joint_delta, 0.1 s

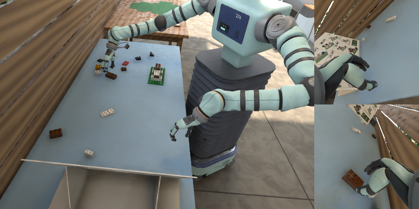R joints 43 41 -22 55 90 -65 -23, 609 -333 793, 0 0 -100, 80 59 0, 45, tips 12 10 104, 18 68 105, 3 69 105. L joints 48 72 -64 105 56 -49 65, 510 300 831, 0 0 -100, -99 17 0, 41, tips 12 -12 104, 18 -66 105, 3 -66 106. Torso joints 258. Base. Camera 885 720 1448, -39 -66 -65, -89 45 9

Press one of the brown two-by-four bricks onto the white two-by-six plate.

R497486500477495518475501t500500500i500500500m500500500 Lt500500500i499500500m500500500 B500500500
